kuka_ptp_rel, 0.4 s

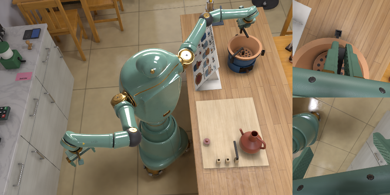R joints 120 14 62 102 13 134 6, 195 -579 432, 0 0 -100, 0 -100 0, 110. L joints 74 118 -75 67 -139 116 64, 41 805 285, -34 17 -92, 45 90 0, 12. Torso joints 342. Base. Camera 935 -538 1821, -49 26 -84, 62 78 -12

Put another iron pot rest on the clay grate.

R: PTP_REL {A1 0.06, A2 -0.09, A3 -0.07, A4 0.14, A5 -0.06, A6 -0.05, A7 -0.06}
L: PTP_REL {A1 0.85, A2 -0.28, A3 -1.40, A4 -0.40, A5 0.49, A6 -1.18, A7 0.55}
L: GRIP(0.0)
